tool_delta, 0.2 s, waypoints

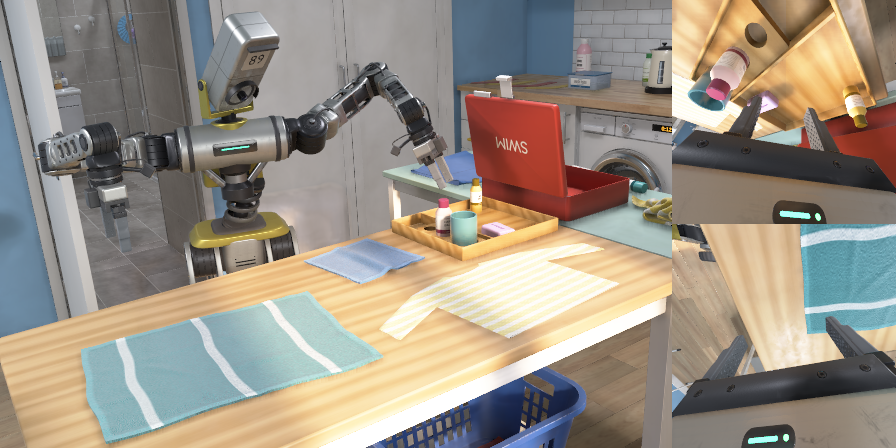R -487 449 1358, 0 100 0, 52 0 -85, 110. L 258 506 1828, 40 90 -17, 39 0 92, 59. Base. Camera 650, -2 32 95, 100 7 0

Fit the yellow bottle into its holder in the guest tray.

R500500500500500499500 L489549505499500499500 B500500500
